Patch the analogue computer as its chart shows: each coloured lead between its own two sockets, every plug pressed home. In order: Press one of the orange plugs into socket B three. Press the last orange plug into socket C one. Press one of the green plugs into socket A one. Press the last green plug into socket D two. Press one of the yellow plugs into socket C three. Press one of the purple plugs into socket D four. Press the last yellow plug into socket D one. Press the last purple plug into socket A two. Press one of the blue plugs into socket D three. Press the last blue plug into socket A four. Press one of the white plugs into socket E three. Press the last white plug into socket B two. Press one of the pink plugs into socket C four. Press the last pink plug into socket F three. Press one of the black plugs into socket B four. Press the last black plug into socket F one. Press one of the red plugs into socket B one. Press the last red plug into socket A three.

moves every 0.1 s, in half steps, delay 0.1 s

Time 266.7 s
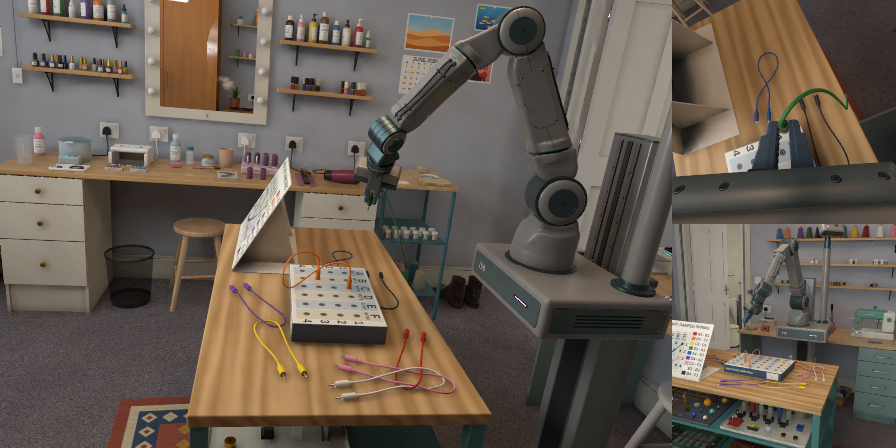C517 R528596589497582557598513488011e584485550

R455602475502492487500
R471594482499494487500
R482580490500494488500
R490564494499496491500
R494538497499498494500
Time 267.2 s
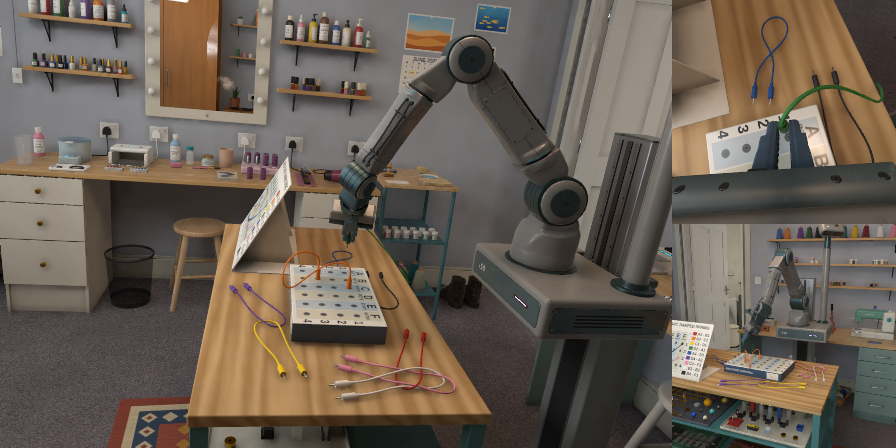C517 R520620584502581558600502493011e564500547

hold
R497504499
hold
hold
hold
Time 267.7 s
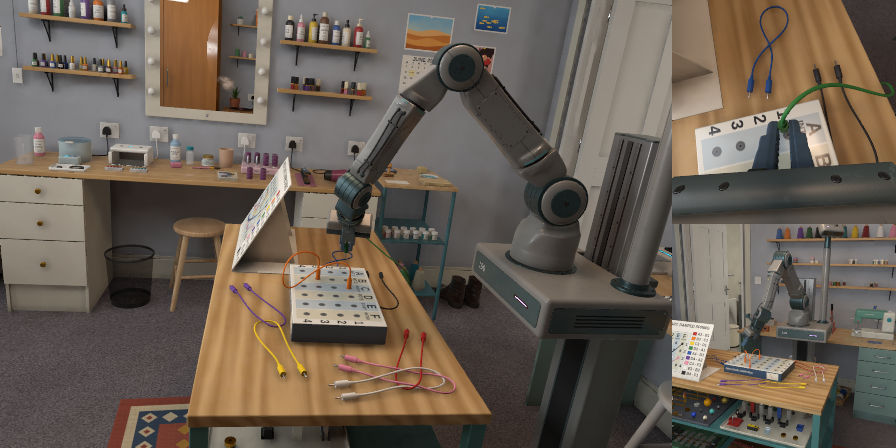C517 R519623584503581558600500494010e563501547

hold
hold
R499518498502500499500
R501534495
R500540496502502499500
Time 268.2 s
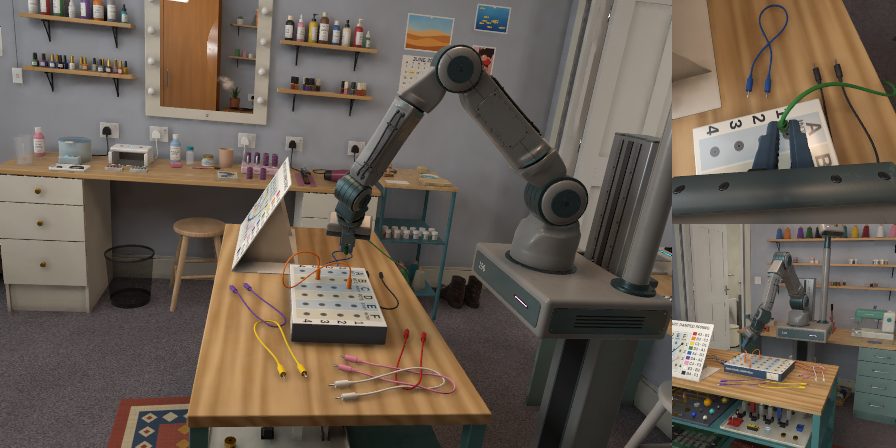C517 R520626583503581558600500494011e561504546

R499538498
R497530499
R497522499
R497516499
R498514501
